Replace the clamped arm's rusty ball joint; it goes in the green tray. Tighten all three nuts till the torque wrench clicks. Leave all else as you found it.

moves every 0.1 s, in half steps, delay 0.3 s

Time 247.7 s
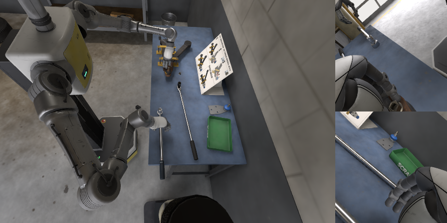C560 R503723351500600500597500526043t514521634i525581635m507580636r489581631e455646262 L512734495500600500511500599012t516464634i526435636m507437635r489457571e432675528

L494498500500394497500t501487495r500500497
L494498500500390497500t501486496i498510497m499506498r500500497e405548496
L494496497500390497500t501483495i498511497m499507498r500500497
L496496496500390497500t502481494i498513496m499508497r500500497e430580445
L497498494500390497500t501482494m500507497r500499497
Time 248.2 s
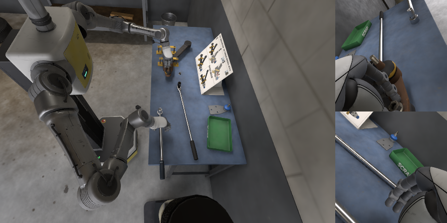C560 R503723351500600500597500526043t514521634i525581635m507580636r489581631e455646262 L511734495499600501441499581009t516463633i526436635m507438634r489457568e413681531

L497498494500388497500t501485495i498510497m500505498r500499497
L497498494501388499500t501488496i498508497m500503498r500499497
L498498496503388500500t500490497m500502499r500499497
L500498494503390500500t500492497i499507497
L500498494503390500500t500492498i499506498m500501500r500499499
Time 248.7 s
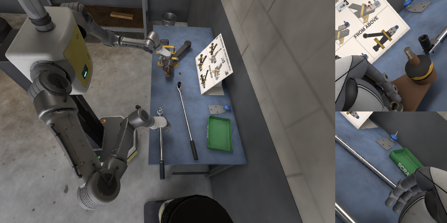C560 R503723351500600500597500526043t514521634i525581635m507580636r489581631e455646262 L511734495500600499400500497009t516463634i526436636m506439635r489456563e402703511

L500498494503388500500t500491498r500498499
L501498496501388501500t500489497i499506498m500502499
L501498496503390503500t500488496
L503498497503390503500t500490497e599484409
L503498497503390503500t500490497
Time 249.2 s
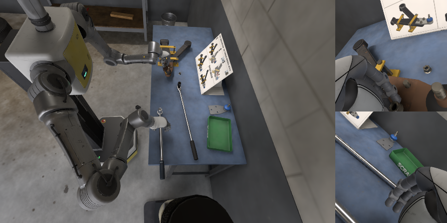C560 R503723351500600500597500526043t514521634i525581635m507580636r489581631e455646262 L511734495501600498447499415010t516464634i526437635m506439635r489453560e414714479

L504496501501388501500t500490497e608460406
L504496501501388501500t500488496e618440378
L501498499501396501500t501488497e617424376
L500500494503434503500t501486496i499504499
L500500494503474503500t501486496i499505499m500504499e536472471
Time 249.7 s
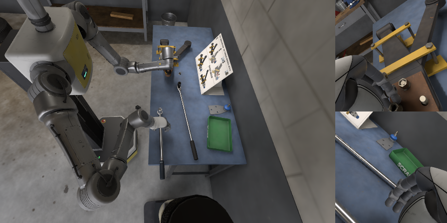C560 R503723351500600500597500526043t514521634i525581635m507580636r489581631e455646262 L511734495501600499540498408010t516465634i526438635m506439634r489453560e439707454

Lt500489497i498508498m500506498
Lt500490497
Lt500491497m500505498
L500498500t500492498i498506498m500503499
Lt500493498
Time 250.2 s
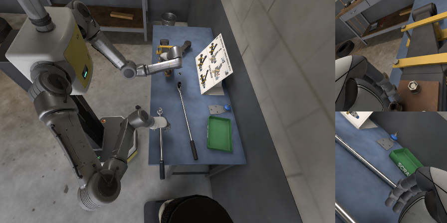C560 R503723351500600500597500526043t514521634i525581635m507580636r489581631e455646262 L511734495500600500565500424009t516463634i526437636m507438635r489453560e448700444

L500496500t500494498i499506498m500503499
L499494499t500494498i499506498r500501501
L499492499t499494498m500502499
L500490500t500494498e508492494
L500482500t500493498m500503499e514488488
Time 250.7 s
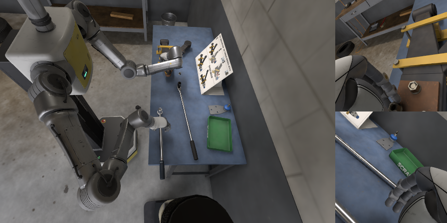C560 R503723351500600500597500526043t514521634i525581635m507580636r489581631e455646262 L511734495500600500565500424010t516463634i526436636m507437635r489453560e448700444

L500472500500502500500t500492498e515486487
L508466497500510500500t500491497i498506498m500504498
L522462494500520500500t500490497
L545474490500536500500t500491497r500499499e512496519
L565490484500550500500t500490497i499507498e508502538
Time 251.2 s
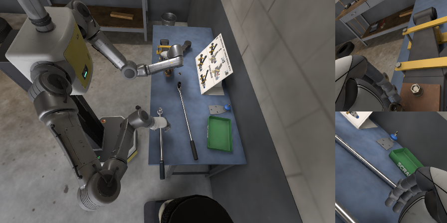C560 R503723351500600501597500526043t514521634i525581635m507580636r489581631e455646262 L512729494500600500563500422010t516463634i526436636m507438635r489454561e450698441

L577502479500560500500t500489497e504506554
L581504478499564499500t500489497e506502563
L581504478499566499500t500489497e508498568
L579508478499566499500t500490497e510494551
L563534483497558497500t500490497e501500531
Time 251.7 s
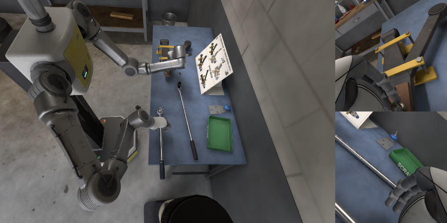C560 R503723351500600501597500526043t514521634i525581635m507580636r489581631e455646262 L529726489499600501525501403010t516463634i526437636m507438635r489453560e452698451

L544564489497546497500t500491498
L520588497497534497500t500491498m500503499
L506594500497524497500t500491497
L496588502497516497500t500492497i499506498
L496574502498512496500t499493498m500502499
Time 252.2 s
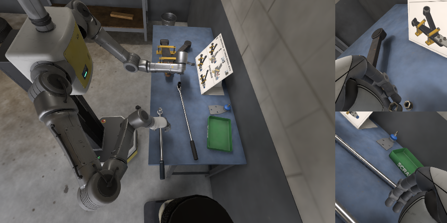C560 R503723351500600501597500526043t514521634i525581635m507580636r489581631e455646262 L544737485499600501479501402010t516463634i526437636m507438635r489453560e451699459

L496556502500510497500t499493498i499505498
L496538502t500491498i498506498m500503499
L496518502499504499500t500490497
L496506502t500490497
Lt500490497
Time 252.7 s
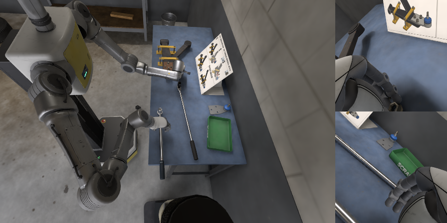C560 R503723351500600500597500526043t514521634i525581635m507580636r489581631e455646262 L544754485499600501469500405010t516464634i526437636m507438635r489453560e447702460

Lt500491497
Lt500491498
Lt500492498
Lt500496499i499503499m500501499
L497500500500498500500t500500499i500499500m500499500
hold
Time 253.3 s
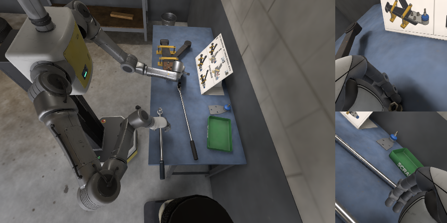C560 R503723351500600500597500526043t514521634i525581635m507580636r489581631e455646262 L544755485500600500468500405010t516464634i526437636m507438635r489453560e447702460

L499500501500502500500t500501500i500499500m500499500
Li500499500m500499500
Lt500501500i500498500m500498500
L497496503t499504500i500493500m500494500r500500501
L497486503500498500500t499506500i500491500m500492500r500502505
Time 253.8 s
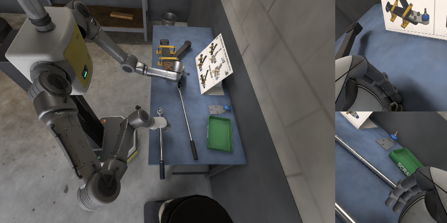C560 R503723351500600501597500526043t514521634i525581635m507580636r489581631e455646262 L544755485500600500468500405013t516466634i526436636m507437635r489453560e447702460

L497470500t499504500i500494500m500494500
L497458500t500501500i500499500m500498500r500501506
L497462500t500499500r500501506
L499478501r500501505
Lt500499500i500501500r500502504
